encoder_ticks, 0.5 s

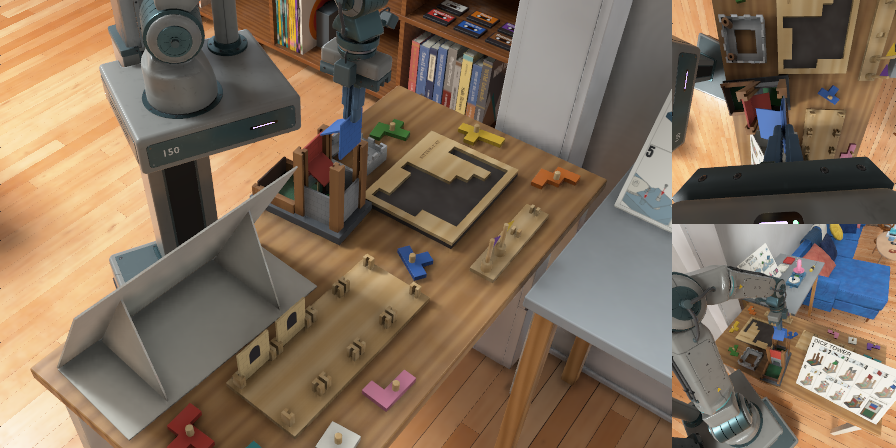R joints -78 17 -54 114 12 56 77, 426 202 267, 3 -6 -100, 86 51 0, 4. Torso joints 543. Base. Camera 1383 -311 1079, -63 32 -71, 44 90 1
1166,2243,1428,3343,2183,2689,2923,4,543,0,0,2048

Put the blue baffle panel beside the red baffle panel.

1171,2265,1427,3340,2204,2693,2905,0,542,0,0,2048
